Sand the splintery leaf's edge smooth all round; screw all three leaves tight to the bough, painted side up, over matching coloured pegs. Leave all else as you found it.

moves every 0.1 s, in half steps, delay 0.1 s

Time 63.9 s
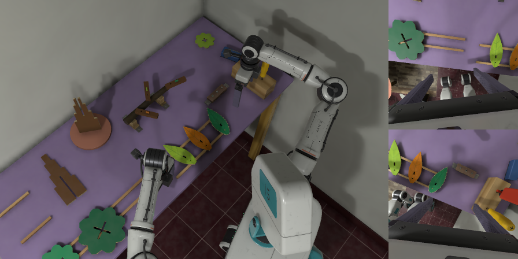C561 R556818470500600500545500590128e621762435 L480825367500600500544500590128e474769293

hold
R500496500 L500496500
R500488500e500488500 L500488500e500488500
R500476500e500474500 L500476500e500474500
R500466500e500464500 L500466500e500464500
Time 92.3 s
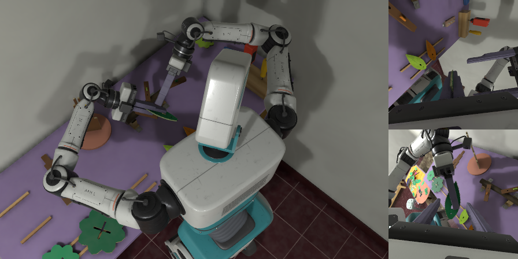C561 R478783436460577450510558581082e576752479 L482796432589545504538422549003e408776356

hold
R501508522495518486526
R503518548488538471500
R508524567482554463500e506484498
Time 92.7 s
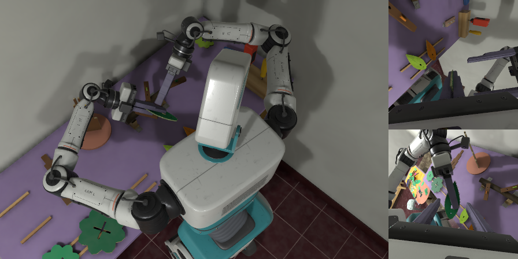C561 R478783438461578451516558580082e576751479 L482796432589545504538422549003e408776356

R510530577480564457500e506484498
R514532579479568456500e506486498
R519534578480570457500
R522534579483570458500
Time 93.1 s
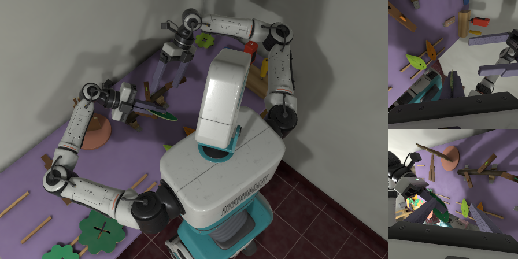C561 R481789454465583456566555551108e578748479 L482796432589545504538422549003e408776356

R525534576483570458500
R526534575483572460500
R528536574484574462500
R531536574487574462500e503490498
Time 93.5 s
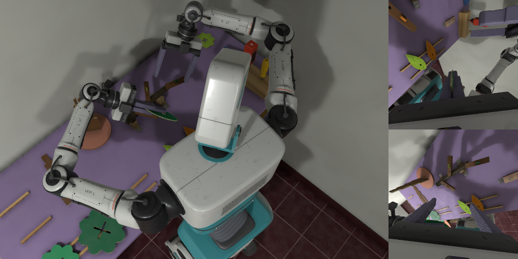C561 R486797471470587462595532498108e579747478 L482796432589545504538422549003e408776356

R532536573488576464500e499486498
R534536572489576466500
R536536571490576467500
R537536570490578467500
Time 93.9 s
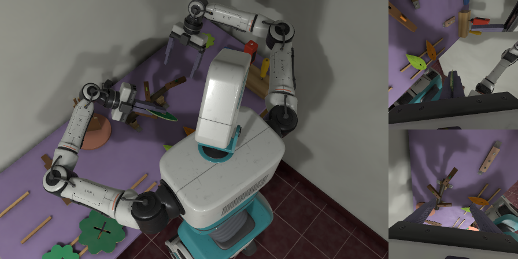C561 R493805488475591468582503443108e579746478 L482796432589545504538422549003e408776356

R539538568490578470500
R540538567491578472500
R543538568494580472500
R544538565495580474500e496500501
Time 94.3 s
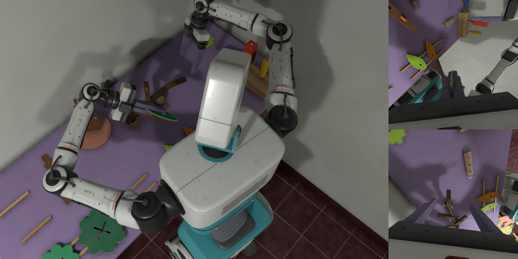C561 R502813503480595475533482407108e578747478 L482796432589545504538422549003e408776356

R545538564496580475500e493498500
R545536564498580477500
R547536562499580478500
R550538560499582478500
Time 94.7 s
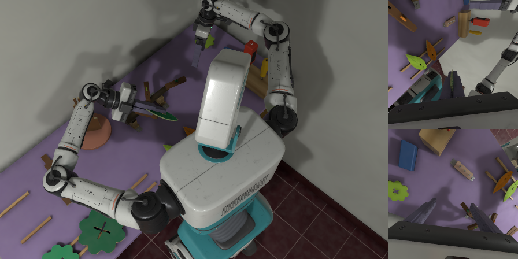C561 R512822517485597482469478408108e576747478 L482796432589545504538422549003e408776356

R553540558500582480500
R555540556502582483500
R556538555504582485500
R558538551504584485500
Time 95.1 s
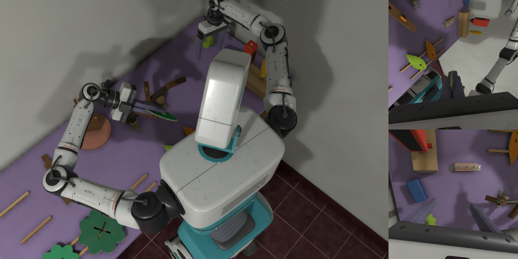C561 R524831530491599489417486446108e575751479 L482796432589545504538422549003e408776356

R560538547505584486500
R564538542506582488500
R566536538507580490500
R559530526507568492500
